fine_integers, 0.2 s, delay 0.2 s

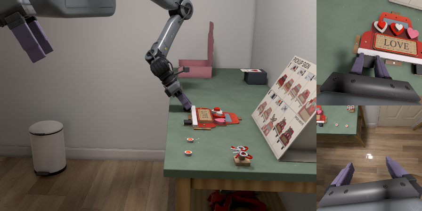R 353 -401 361, 32 30 -90, 70 -71 1, 94. L 268 379 32, 51 32 -80, 53 -85 0, 33. Camera 953 -817 456, -55 78 -30, 82 58 0
35266,-40059,36110,-26945,-11136,-6275,9400,26753,37879,3167,-27173,-7755,-9134,3296

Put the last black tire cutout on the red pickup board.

35268,-40065,36115,-26939,-11147,-6274,9400,26753,37898,2933,-27174,-7758,-9125,2196
